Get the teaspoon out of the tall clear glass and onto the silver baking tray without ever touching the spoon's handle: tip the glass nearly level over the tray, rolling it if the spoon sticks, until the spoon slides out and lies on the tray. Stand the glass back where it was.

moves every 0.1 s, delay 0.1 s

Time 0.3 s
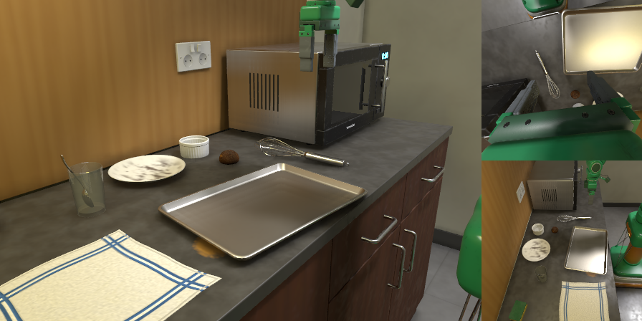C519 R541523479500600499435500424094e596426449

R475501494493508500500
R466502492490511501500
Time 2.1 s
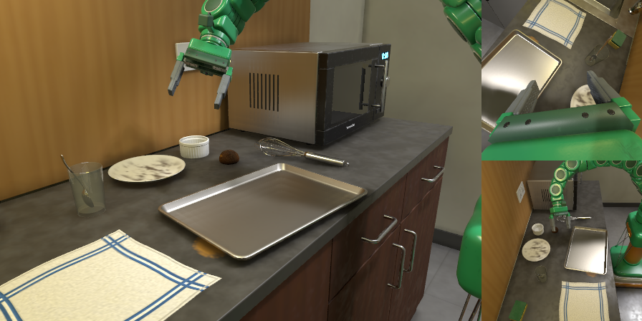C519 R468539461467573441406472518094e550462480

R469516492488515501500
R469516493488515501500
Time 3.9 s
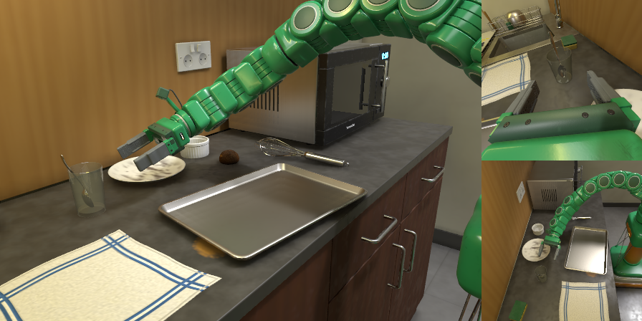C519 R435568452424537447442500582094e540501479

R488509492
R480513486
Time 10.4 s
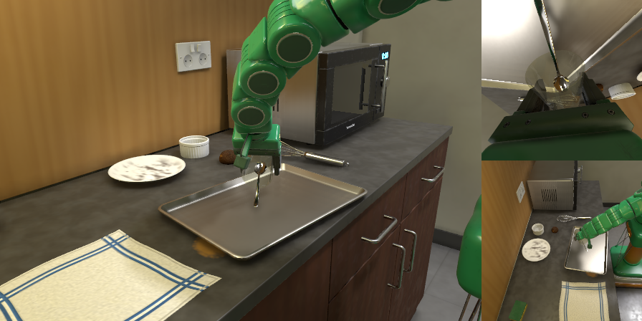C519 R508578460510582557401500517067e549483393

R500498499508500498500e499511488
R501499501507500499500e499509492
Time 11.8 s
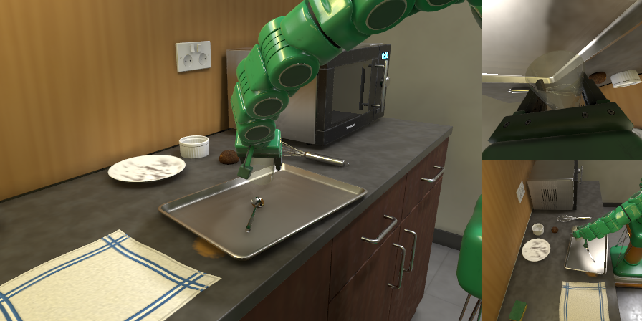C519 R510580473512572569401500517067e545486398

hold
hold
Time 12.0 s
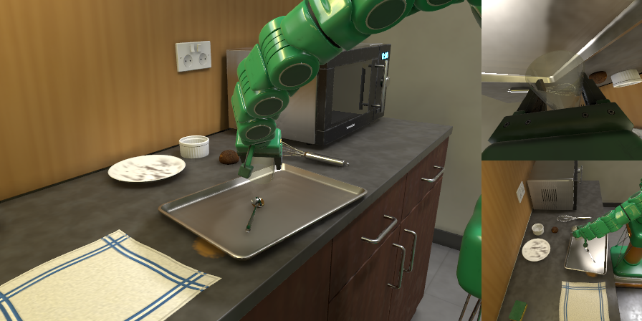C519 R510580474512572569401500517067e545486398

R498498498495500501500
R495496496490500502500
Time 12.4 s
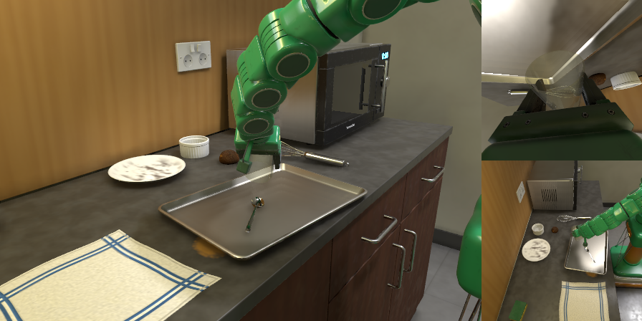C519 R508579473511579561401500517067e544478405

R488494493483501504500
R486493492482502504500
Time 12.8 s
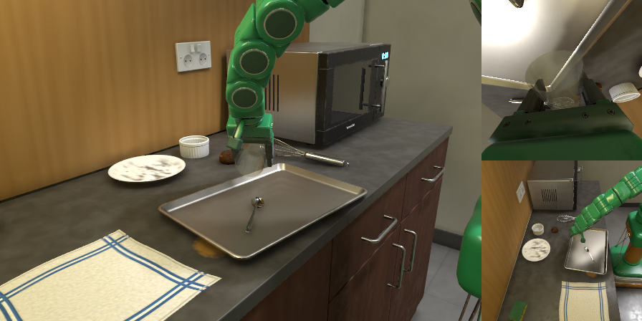C519 R503576469508592538402500520067e543467423

R480493490482503505500
R480494490483504505500
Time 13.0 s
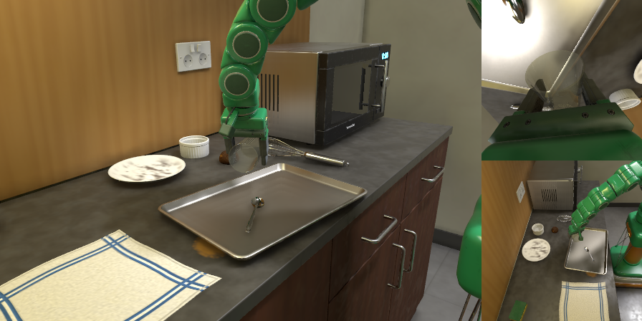C519 R499574467506597525403500523067e543463432

R479494489483505505500
R477494488483505505500
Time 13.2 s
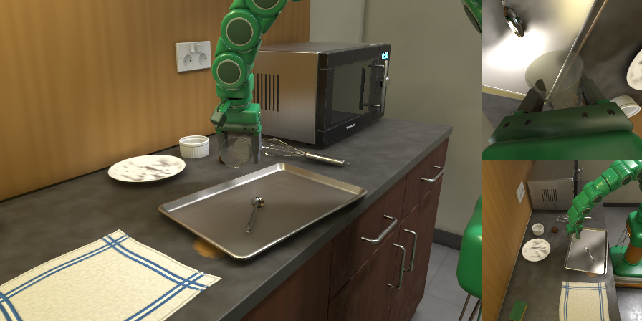C519 R495573465503599512403500526067e542462441

R475494488483506506500
R474494488483506506500
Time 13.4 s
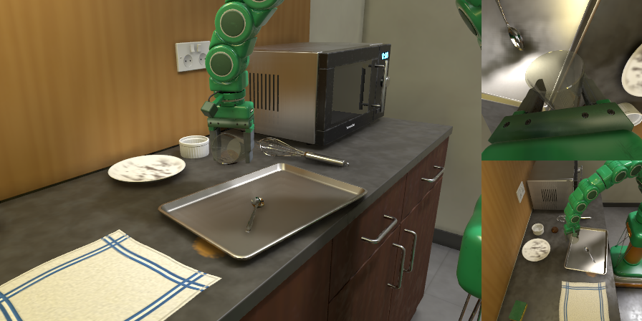C519 R489572462500600499405500530067e541463448

R473494488484506507500
R472494488484507507500
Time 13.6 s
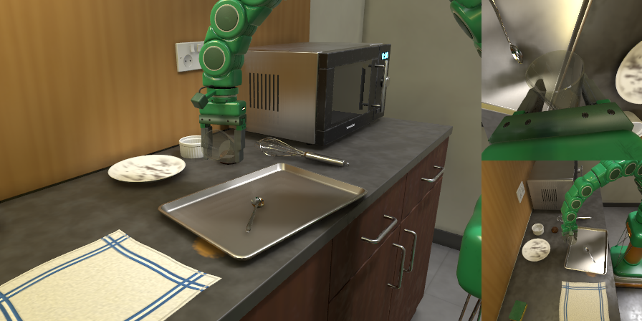C519 R484571460495599486406500535067e541464455

R471495487484507507500
R470496487485508508500
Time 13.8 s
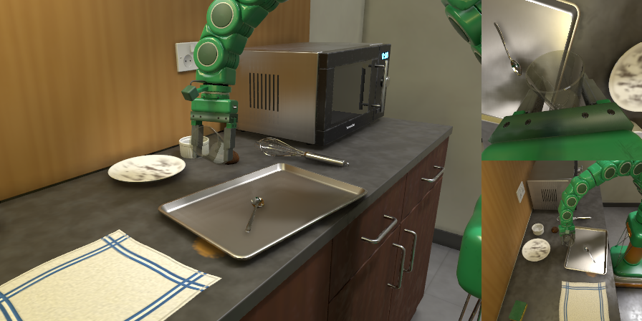C519 R477569457490596475408500540067e540467461

R469495487486508508500
R467494487486508509500
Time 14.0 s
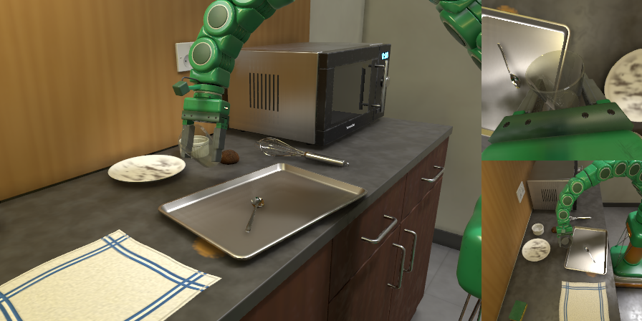C519 R471569454483592465411500545067e539470465

R466495487486509509500
R467497487486509509500
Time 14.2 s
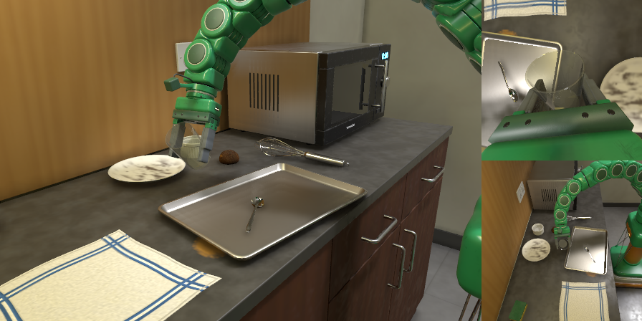C519 R464568452474587457414500551067e538474468

R466498487486509510500
R464498486487509510500
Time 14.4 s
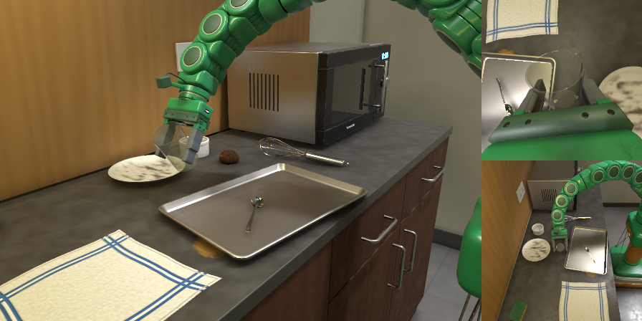C519 R457567449466580450417500556067e536479471

R463498487488509510500
R462499487488510511500
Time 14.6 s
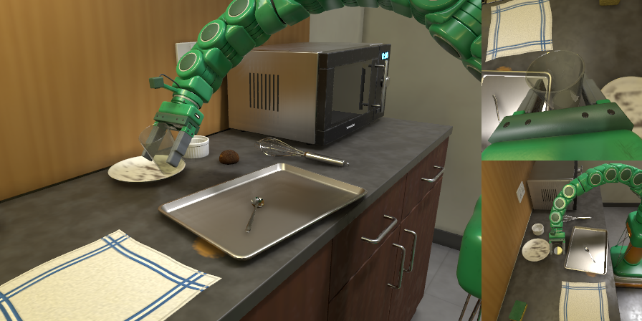C519 R449567446457572445421500562067e535484471

R462501487488510511500
R462502487489510512500
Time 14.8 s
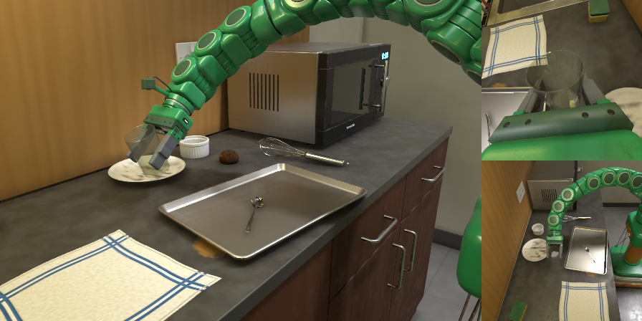C519 R440567443448563442426501567067e533491470

R460504487490511512500
R459507487490511511500
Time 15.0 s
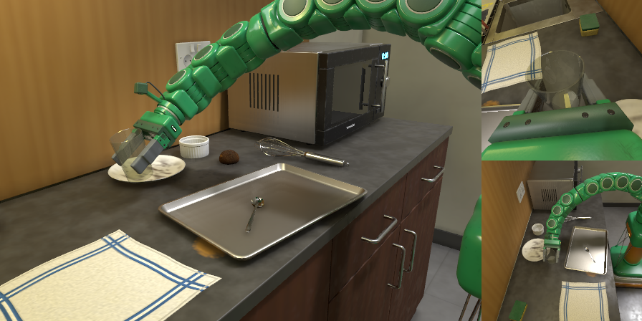C519 R432568441439554442431500573067e530498468

R460513488492509510500
R463517489494508509500
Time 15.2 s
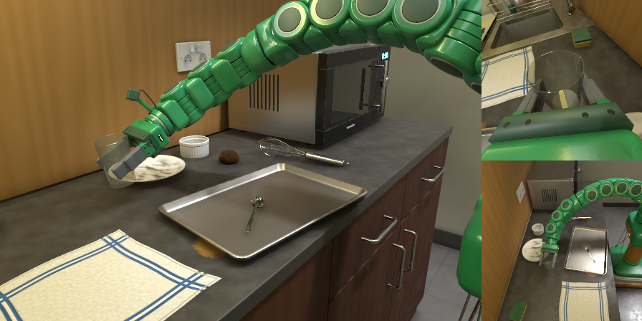C519 R423570439431545443437501577067e526508463

R471520489496506505500
R479520492e486532478
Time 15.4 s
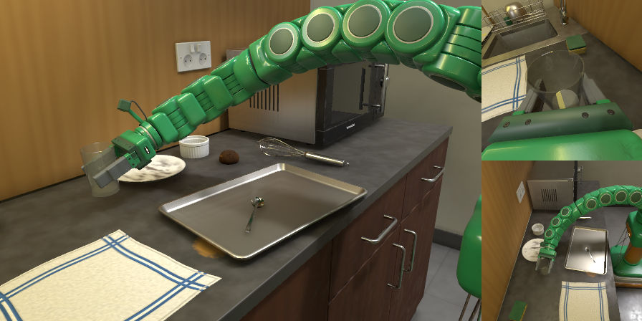C519 R416575437426539445441500581067e523516457

R488519493500501501500
R494513496
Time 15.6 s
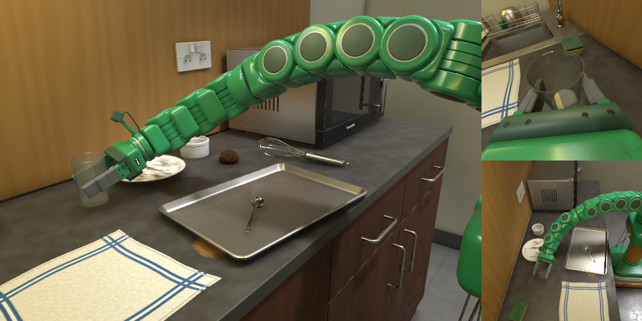C519 R412579435425538446442501581067e520522454

R499508498
hold
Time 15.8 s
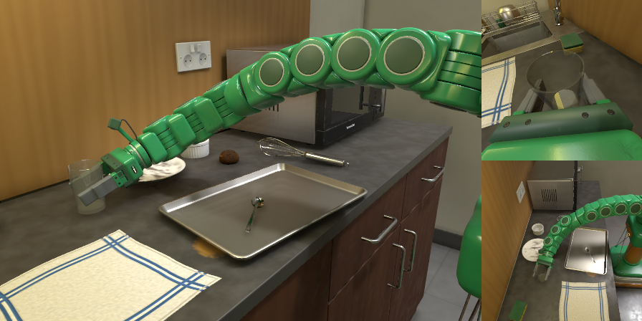C519 R412581435424537446442500581067e520524453

hold
R500501499500500500527
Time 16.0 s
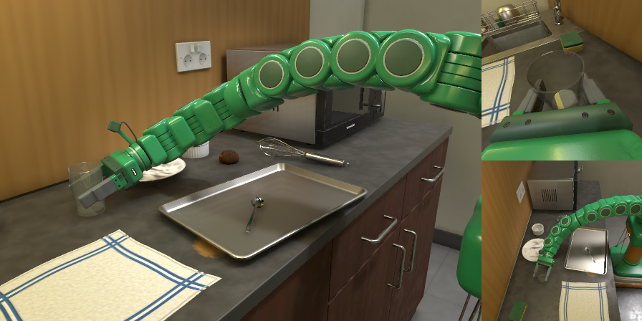C519 R412582435424537446442500582067e520524453

hold
hold
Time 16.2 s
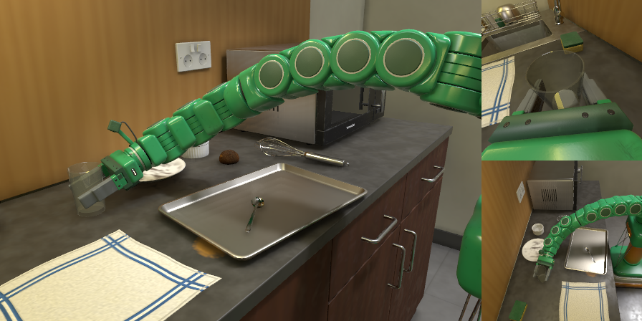C519 R412582435424537446442500582082e520524453

hold
R501499501
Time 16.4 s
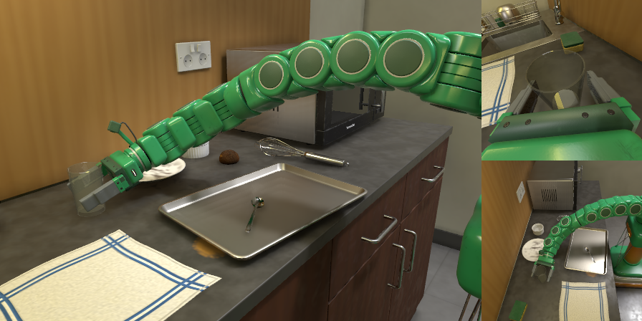C519 R412582435424537446442500582094e520524453

R505497504
R511494508
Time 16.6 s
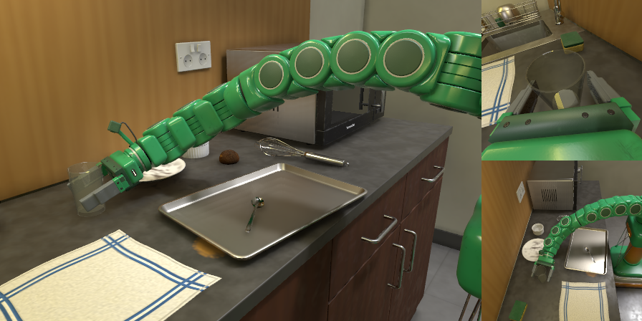C519 R412582435424537446442500582094e521523454

R518489512
R523483516
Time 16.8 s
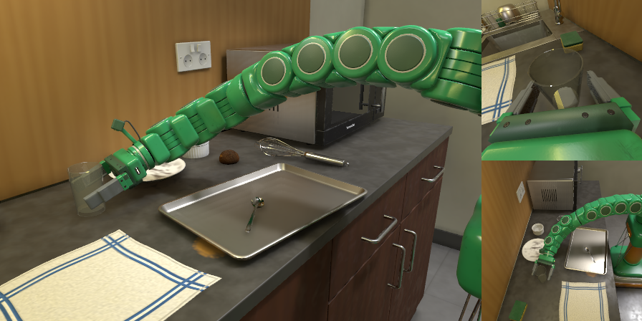C519 R415581437424537447442500582094e524520457

R527479518
R529478519
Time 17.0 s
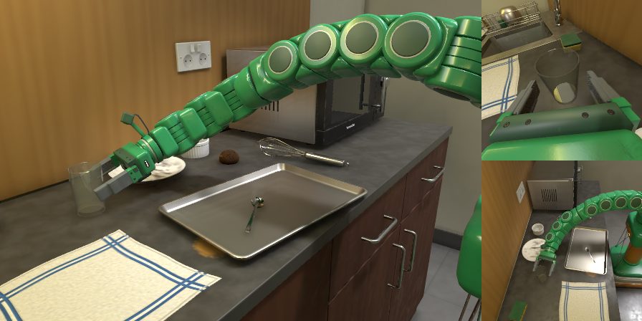C519 R421577441424537447443500582094e529514463

R525476517
R521479513e519474526
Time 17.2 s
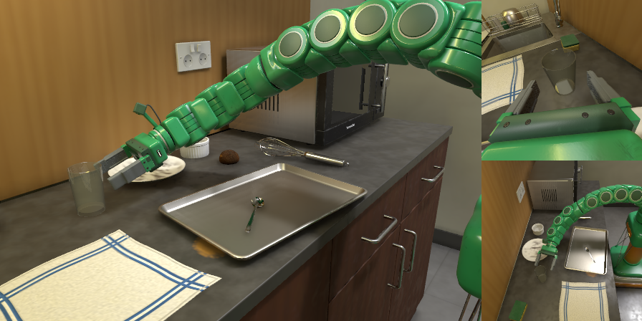C519 R427572446424537447443500582094e535509469

R515483510
R510488507
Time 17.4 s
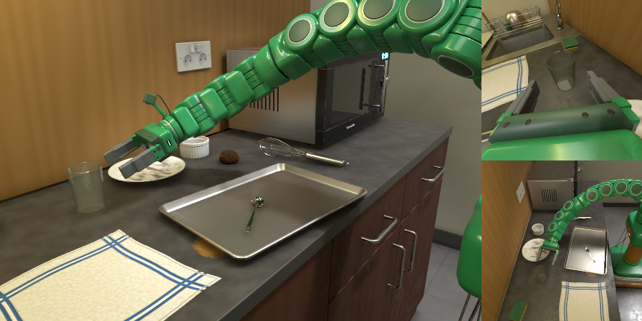C519 R431568448424537447443500582094e538504474

R504493504
hold
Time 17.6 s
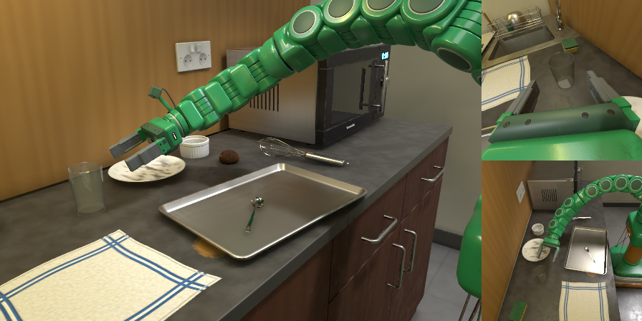C519 R432565449424537447442500582094e540502475

hold
hold
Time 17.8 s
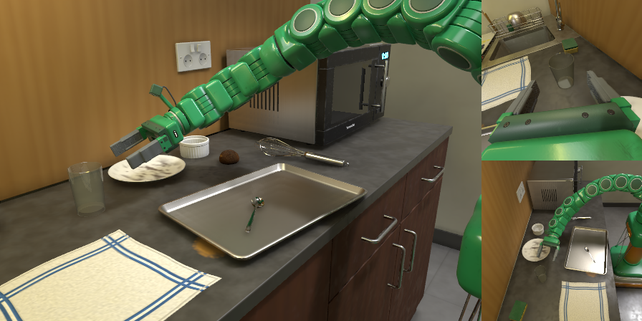C519 R432565450424537446442500582094e539502475

hold
hold
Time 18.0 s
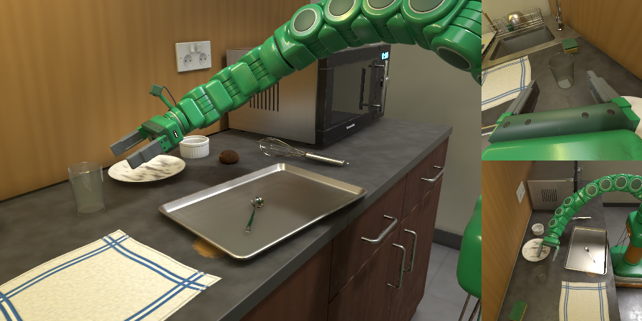C519 R432565450424537446442500582094e539502475

hold
hold
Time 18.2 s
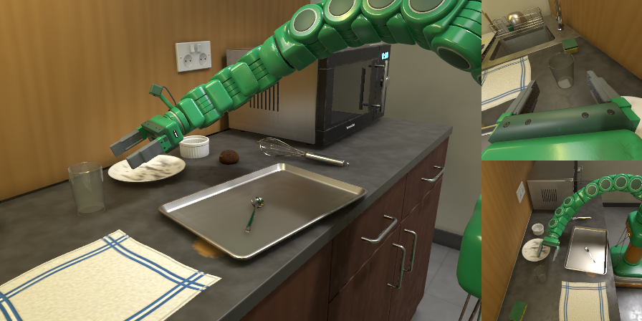C519 R432565450424537446442500582094e539502475

hold
hold
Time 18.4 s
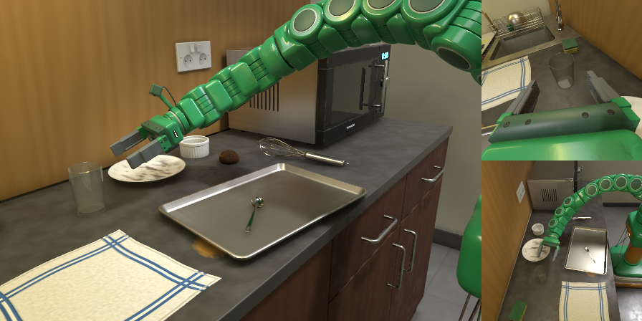C519 R432565450424537446442500582094e539502475

hold
hold
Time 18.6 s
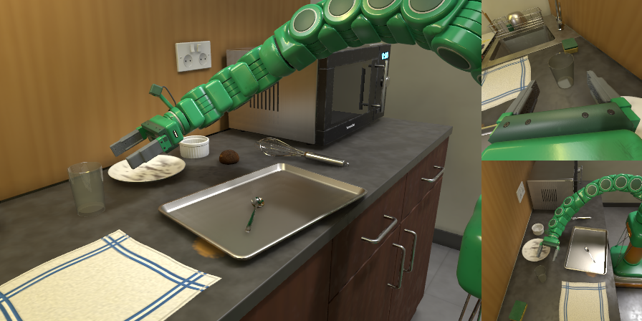C519 R432565450424537446442500582094e539502475

done
